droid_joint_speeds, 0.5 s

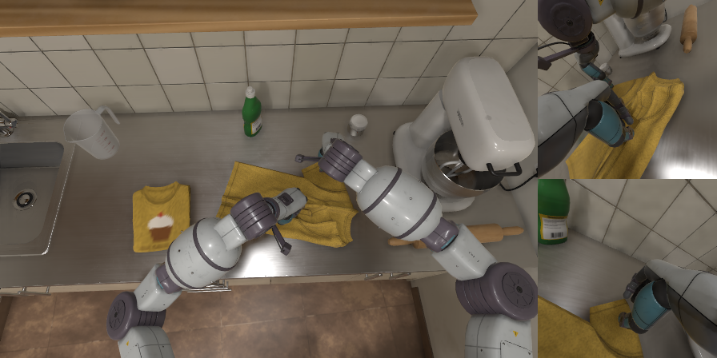R joints 115 17 -80 77 -130 82 -113, 914 52 67, -1 0 -100, 99 -12 -1, 33, tips 22 32 152, 29 84 154, 6 86 154. L joints 81 42 -35 116 60 -88 16, 711 148 76, 0 0 -100, -82 57 0, 5, tips 21 -45 153, 30 -70 154, 6 -72 155. Torso joints 390. Camera 440 171 941, 40 6 -91, 14 -99 0

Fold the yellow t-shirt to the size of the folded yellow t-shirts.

[-0.07, -0.02, 0.00, -0.05, -0.06, -0.06, -0.01, 0.68, 0.000, -0.007, 0.002, 0.000, 0.007, 0.001, -0.002, 0.003, 0.001, -0.05, -0.04, -0.09, 0.01, -0.05, 0.08, -0.02, 0.94, 0.000, 0.000, 0.000, 0.000, 0.000, 0.000, 0.000, 0.000, 0.000, -0.002]
